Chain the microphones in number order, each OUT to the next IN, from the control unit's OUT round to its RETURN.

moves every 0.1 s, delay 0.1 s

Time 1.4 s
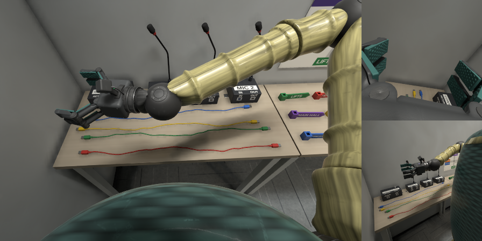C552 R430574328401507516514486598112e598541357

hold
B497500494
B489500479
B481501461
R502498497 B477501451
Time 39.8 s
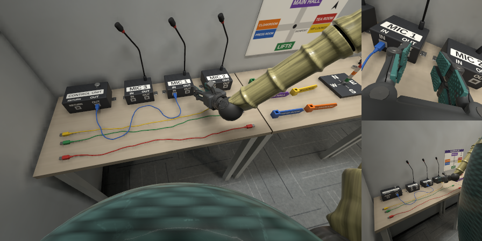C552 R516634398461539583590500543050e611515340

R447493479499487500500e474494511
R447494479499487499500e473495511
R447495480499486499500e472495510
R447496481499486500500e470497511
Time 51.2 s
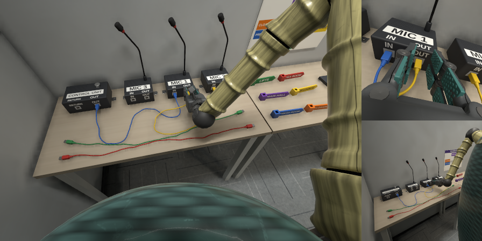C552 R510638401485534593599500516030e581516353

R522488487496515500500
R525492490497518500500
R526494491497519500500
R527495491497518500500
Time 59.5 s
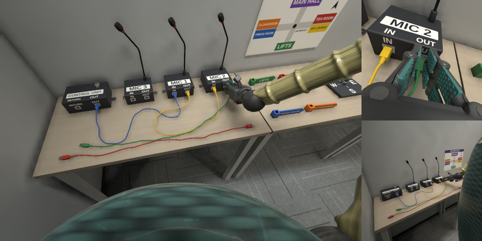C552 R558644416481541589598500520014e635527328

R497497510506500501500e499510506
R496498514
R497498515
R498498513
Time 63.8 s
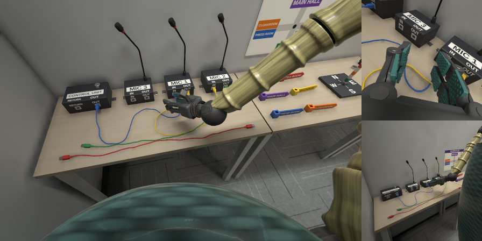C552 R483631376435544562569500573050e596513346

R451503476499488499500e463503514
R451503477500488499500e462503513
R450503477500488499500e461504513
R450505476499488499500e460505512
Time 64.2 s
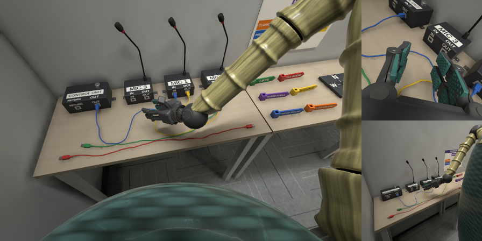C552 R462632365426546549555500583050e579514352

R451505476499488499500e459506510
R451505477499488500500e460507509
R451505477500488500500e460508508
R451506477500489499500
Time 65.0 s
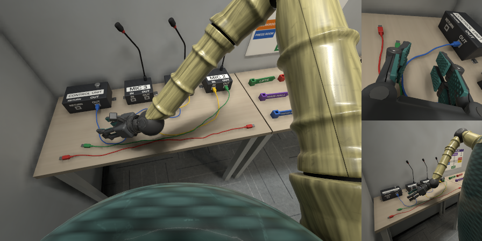C552 R419638345415549521524500597050e543521358

R461506482500490499500e470511501
R472504487500493500500e479509501
R483503492500496500500e487507501
R492500496
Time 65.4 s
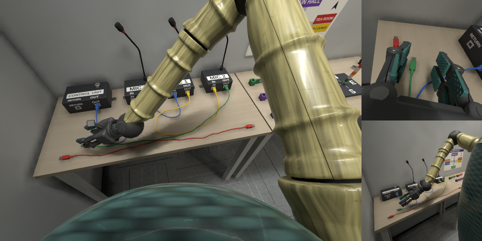C552 R404640338414550510512500599050e533524358

hold
hold
hold
hold
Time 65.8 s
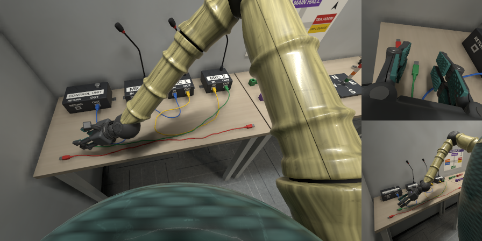C552 R403640337414549510512500599050e533524358

hold
R501500500
hold
hold
R500501500500499500480
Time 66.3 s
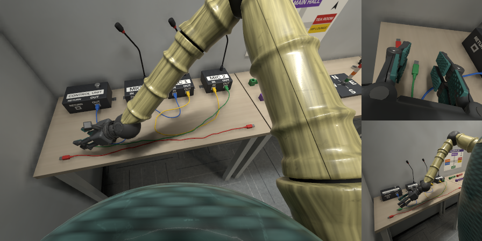C552 R404640337414549510512500599050e533524358

R499505500500497500500
R499511500500496500500
R496518500500495500500
R494522500500495500500
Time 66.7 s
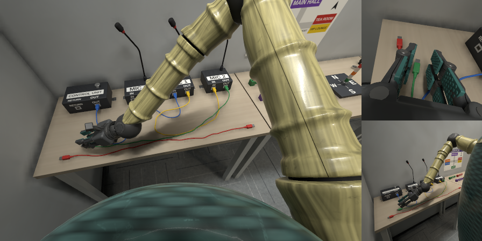C552 R403645337413550505506500600030e535531361

R493519501
R495513500
R497506499
hold
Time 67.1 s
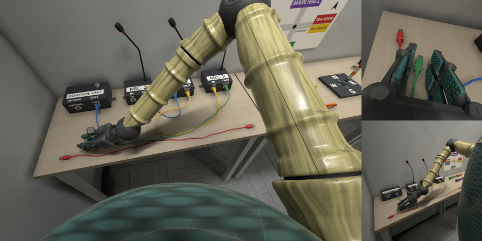C552 R401651337413549503504500600030e534539363

hold
R500500501500500500470
hold
hold
hold
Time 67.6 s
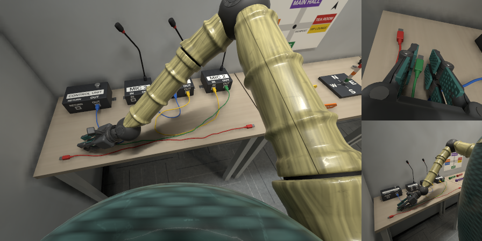C552 R401651338413549503504500600014e534539363

hold
hold
R500495499500501500500e495490496
R501487498500502500500
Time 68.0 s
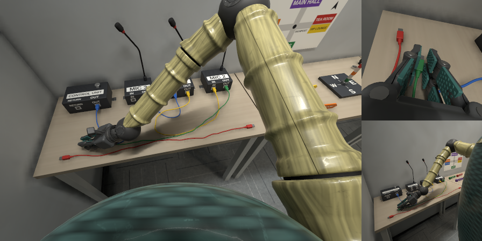C552 R401650338413549504504500600014e533537362

R504480501500506500500
R509476507500512500500
R515479512500516500500
R518486516500518500500e490466485
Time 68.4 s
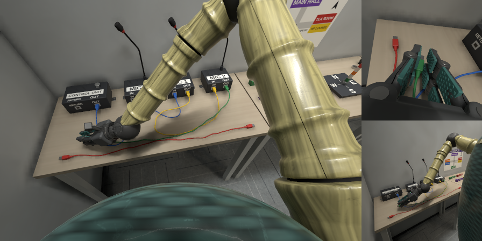C552 R405641340415549517519500598014e531523358

R520491519500519500500e489473486
R520493521500520499500
R520494521500520499500
R521495520500520500500
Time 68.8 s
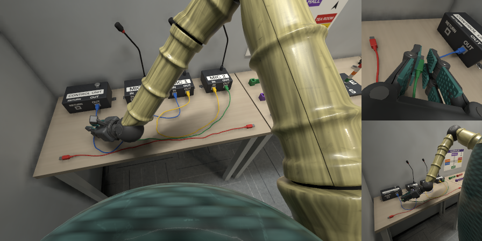C552 R413637349423550539546501589014e528513352

R521497521501520500500
R521499521501520500500e488491493
R521500520500520500500e488493493
R522501520500520500500
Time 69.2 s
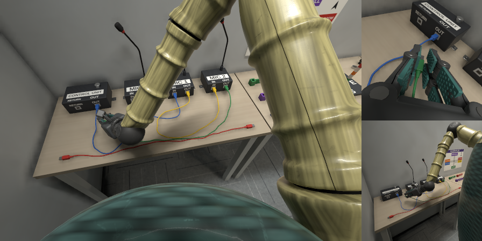C552 R422636358437549560569500572014e525510350

R523503520500520499500
R523504520500520499500
R522505520500521500500e499511506
R522505520500521500500e509522514
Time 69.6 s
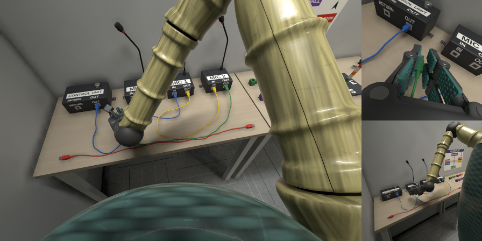C552 R432637367457550575587500549014e524512350

R523508522500519500500e509522514
R521510525500518500500
R516511523500515500500
R510510519500510500500
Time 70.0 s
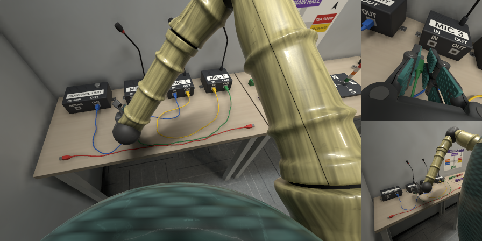C552 R440641376478550584597500525014e526520355

R506508512500505500500
R503503506
hold
hold
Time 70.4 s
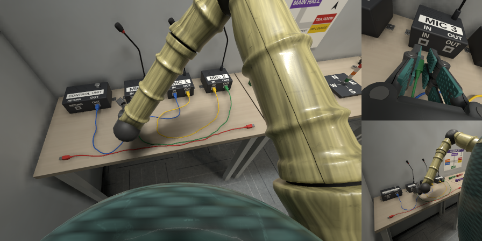C552 R442643380482550585598500521014e526522356

hold
R498500508
R495500517
R495501520e499501500
R496501518
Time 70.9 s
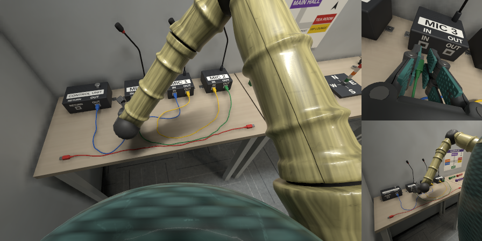C552 R441644384482550585598500521014e526522356

R496499514
R498499510
R499499508
R498500507501500500500
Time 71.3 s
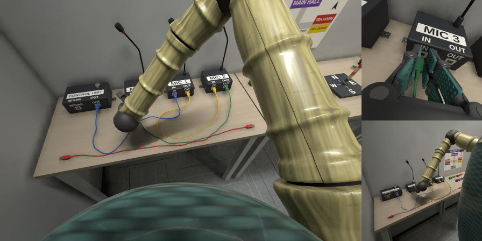C552 R440644390482550585598500521014e527523356

R499500504506500501500
R500500501511500502500
R500499501514500503500e491520505
R499498502514500503500e498528509
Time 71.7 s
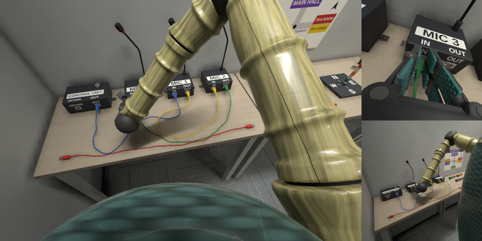C552 R439644391481541589598500521014e525527358

R499498506510500502500
R498498511
R497498514
R497498516503501501500
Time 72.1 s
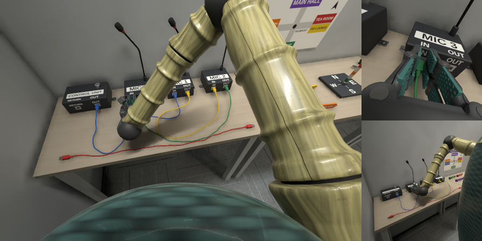C552 R439644393480533592598500521014e525532360

R498499514
R498499513
R499499508
R500499503
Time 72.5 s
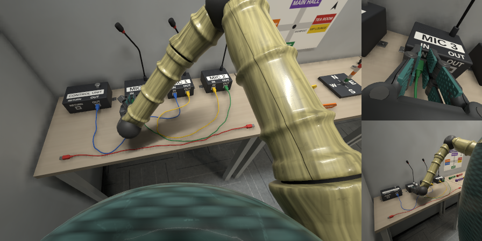C552 R439644393480533592598500521014e525532360

R500499500
R500499499
hold
R501499499501500500500
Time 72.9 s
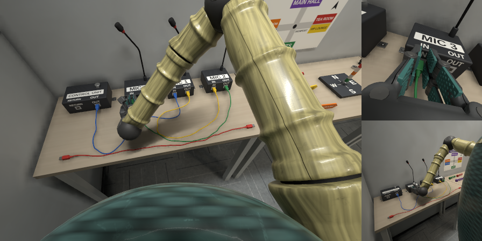C552 R439644392480531593598500521014e525533360

hold
hold
R500500500500500500500
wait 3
R500500499500500500516
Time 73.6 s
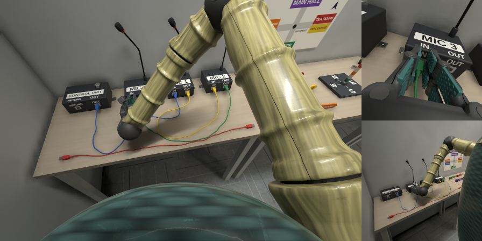C552 R439644392480531593598500521014e525533360

hold
hold
R500499500
R500497498
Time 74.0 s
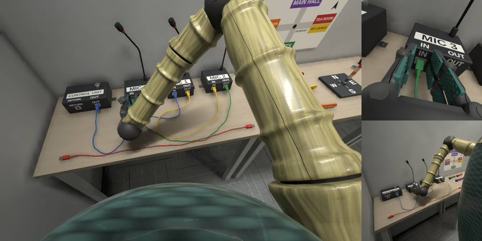C552 R439644392480531593598500521030e525533360

R502491493499500500500
R501485486497499499520
R496481478497494499500
R490483473497489499500e506478493
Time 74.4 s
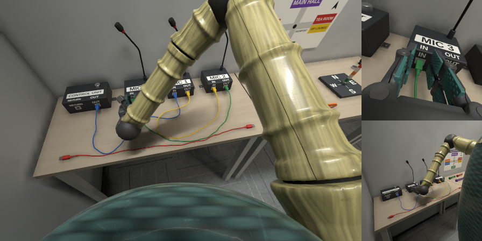C552 R439639387477534591597500525046e527527358

R483488473498484499500e504481493
R479493474498482499500e504486495
R478495474499481499500e505490497
R478494473499480500500e506490497
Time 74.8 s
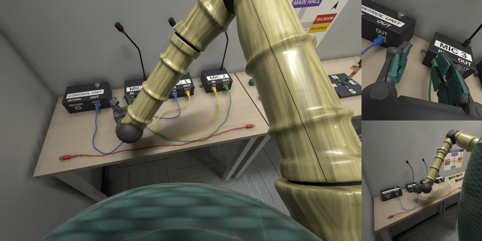C552 R431635375456537582588499548050e529521356

R478495473499479500500e506490497
R477496474499479499500e506492498
R477498474499480499500e505496499
R477499474499480500500e505499500
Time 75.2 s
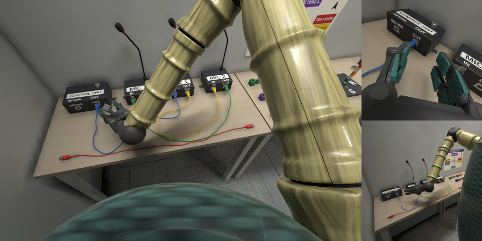C552 R421633363435538565570499571050e531518355

R477501474499480500500
R477502474499480499500
R477503474499480499500
R477504473499479499500
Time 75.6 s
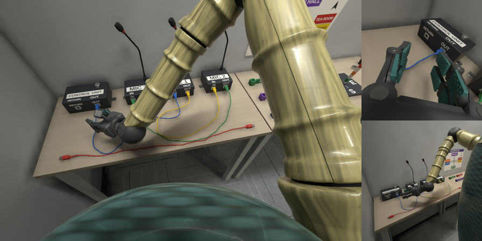C552 R410634351418540540544500590050e532519356

R477505473500479499500e503512506
R477505474500480499500e502514506
R476506474499480499500e503519508
R477507474499480499500e504525510
